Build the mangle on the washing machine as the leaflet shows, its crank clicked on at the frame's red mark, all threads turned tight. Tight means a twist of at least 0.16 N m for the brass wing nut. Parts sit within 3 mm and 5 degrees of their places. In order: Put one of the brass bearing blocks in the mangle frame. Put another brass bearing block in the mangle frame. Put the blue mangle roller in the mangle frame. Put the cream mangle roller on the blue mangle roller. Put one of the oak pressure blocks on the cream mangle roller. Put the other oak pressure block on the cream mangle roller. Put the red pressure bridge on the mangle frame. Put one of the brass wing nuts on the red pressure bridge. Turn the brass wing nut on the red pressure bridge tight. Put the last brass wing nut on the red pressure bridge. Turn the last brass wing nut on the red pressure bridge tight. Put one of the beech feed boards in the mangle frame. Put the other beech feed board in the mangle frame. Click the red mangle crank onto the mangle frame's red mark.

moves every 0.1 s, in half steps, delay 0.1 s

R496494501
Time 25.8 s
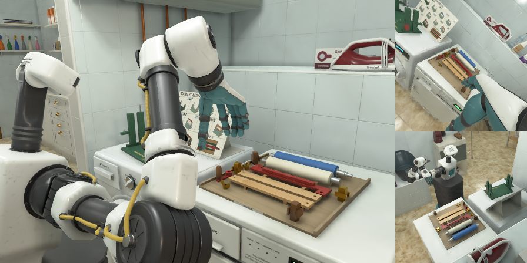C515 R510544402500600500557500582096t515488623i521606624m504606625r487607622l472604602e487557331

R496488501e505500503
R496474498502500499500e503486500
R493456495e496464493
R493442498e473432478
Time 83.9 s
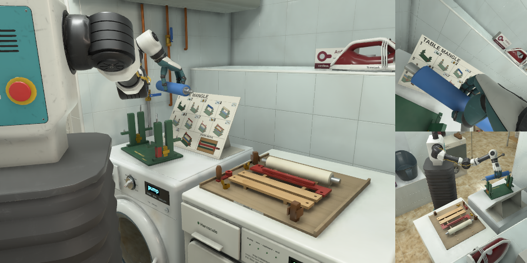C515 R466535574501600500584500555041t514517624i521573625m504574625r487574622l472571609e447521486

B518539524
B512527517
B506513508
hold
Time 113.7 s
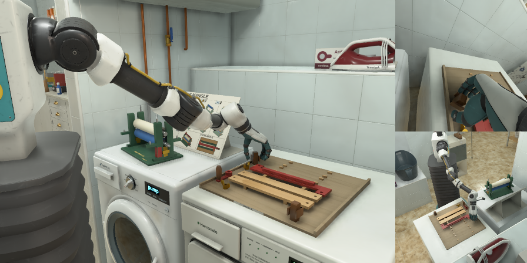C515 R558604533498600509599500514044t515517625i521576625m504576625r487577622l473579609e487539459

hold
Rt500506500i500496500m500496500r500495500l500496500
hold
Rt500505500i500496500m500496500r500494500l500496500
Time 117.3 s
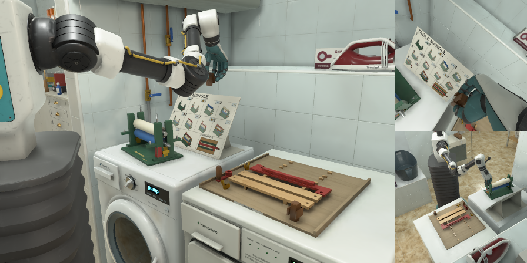C515 R513523550477597490557522579025t515529624i520568625m504568625r487564622l473566609e490515471

R437474510503462504500
R436478506505464503500
R440482503507464503500
R442488503507462503500
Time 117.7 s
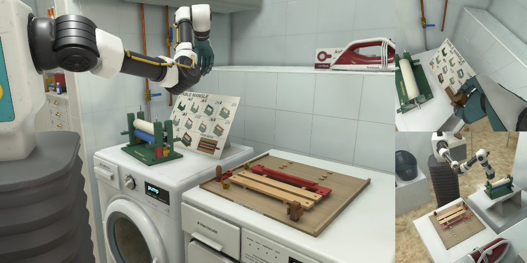C515 R497517553478596485529521594024t515529624i520568625m504569625r487564622l473566609e485515477

R442492503506462501500
R443496500506464501500
R445502498508464501500
R444510496510462500500
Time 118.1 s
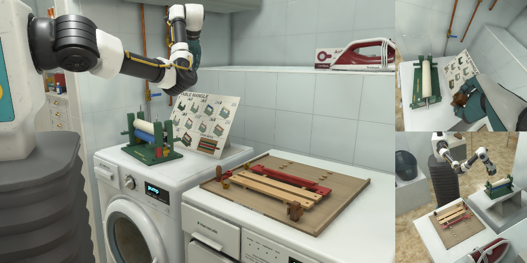C515 R485516554482597484502516599024t515529624i520568625m504569625r487564622l473566609e483516478

R446516494510464500500
R448520493510464498500
R450528493510464498500
R450538493510464498500
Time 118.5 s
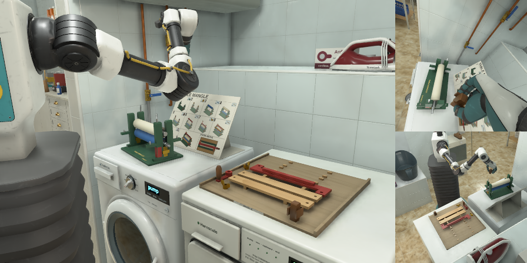C515 R474520554487598487474510596024t515529624i520568625m504569625r487564622l473566609e484520475

R451552491512466498500
R454568492512468498500
R458584492510470498500
R464580492508474499500
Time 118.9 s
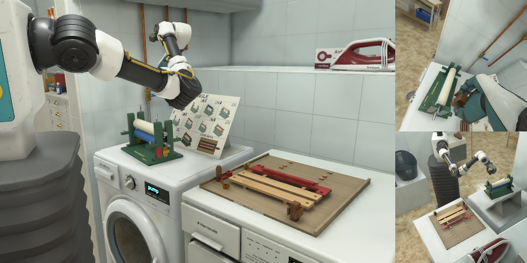C515 R465529553491599491453504588024t515529624i520568625m504569625r487564622l473566609e487526470

R479542496506486499500
hold
R498496498
R500496498t502516496m500493498
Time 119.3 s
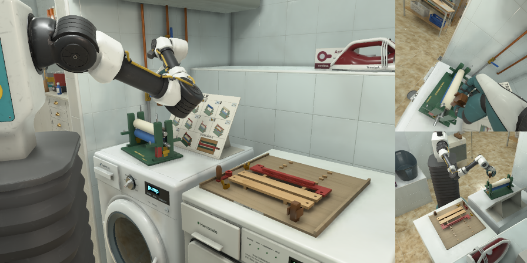C515 R460543552493600495440500580024t515529624i520568625m504569625r487564622l473566609e488531466

R502510498
R508542497502500502500
R511566496504498501500
R508568497
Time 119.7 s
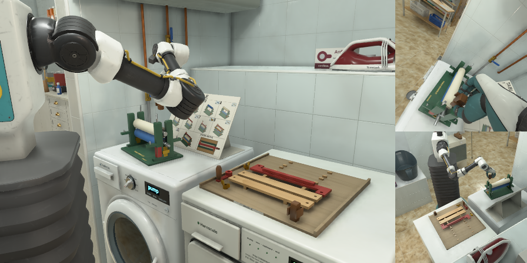C515 R461549552493600496440499580024t515529624i520568625m504568625r487564622l473566609e489531463

R502558498
R498548498
R498544498
R498540500
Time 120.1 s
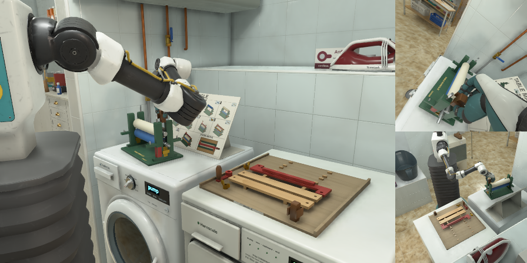C515 R462562552492600497440498580024t515529624i520568625m504568625r487564622l473566609e489535459

R500536498
R498528498
R498518498
R497508496
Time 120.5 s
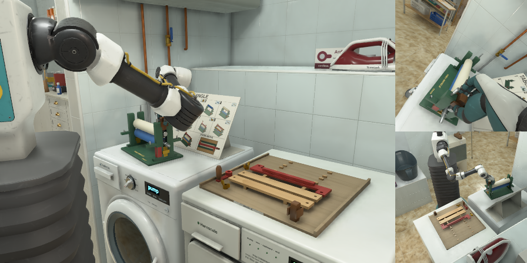C515 R462570552492600497440498580024t515529624i520568625m504568625r487564622l473566609e488539458

hold
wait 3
R500496498
R500498500
hold
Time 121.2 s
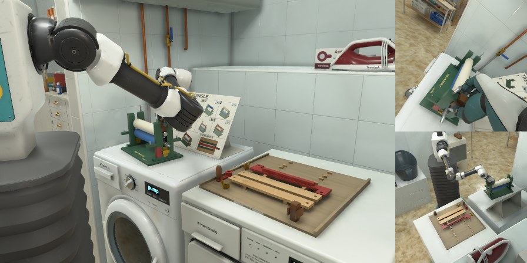C515 R462571552493600497440498580024t515529624i520568625m504568625r487564622l473566609e487539458

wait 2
Rt500510498i500494499m500496499
Rt500502500i500499500m500499500
Rt500498500i500502500m500502500r500502500l500502500
Rt500497500i500504500m500504500r500504500l500504500
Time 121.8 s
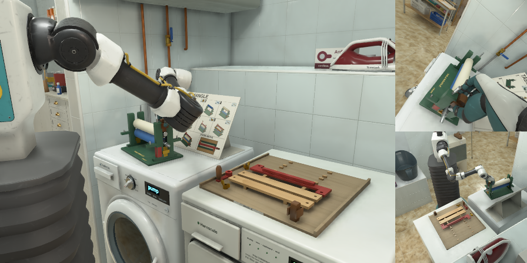C515 R462571552493600497440498580026t515527625i520569625m504569625r487564622l473566609e487539458

Rt500491500i500508500m500508500r500511500l500512500
Rt500489500i500509500m500508500r500511500l500512500
R498496498t500492500i500504500m500504500r500509500
hold
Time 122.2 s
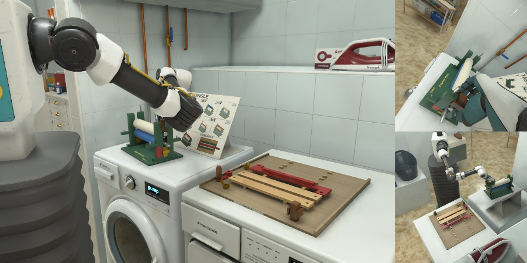C515 R462571552493600497440498580045t515518625i520578625m503577625r487576622l473579610e487539458

hold
Ri501500500
R498488498
R500466500
R502442502
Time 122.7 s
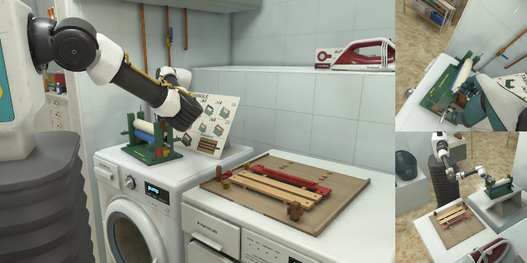C515 R462570553493600497440498580046t515516625i521577625m503577625r487578622l473580609e487539458

R502424500
R500414498
R500410498
R500420500
